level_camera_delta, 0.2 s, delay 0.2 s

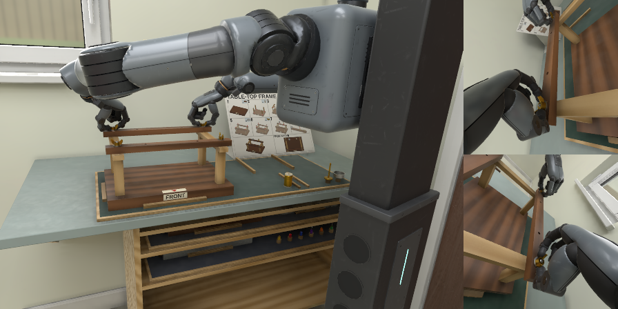R -97 246 1141, -9 99 14, -99 -8 -8, 7, tips 16 29 108, 25 60 109, 6 44 75, -13 40 67. L -377 246 1027, -21 93 29, -58 12 -81, 5, tips 18 -31 107, 25 -61 108, 6 -43 73, -13 -41 65. Base. Camera 432, 1 29 96, 100 -4 0

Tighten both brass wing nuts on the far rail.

R502502499482552498493t503517493i499487492m500500497r500500497 L503501503498547499495t502486494i499513493m500500495r500500495 B500500500
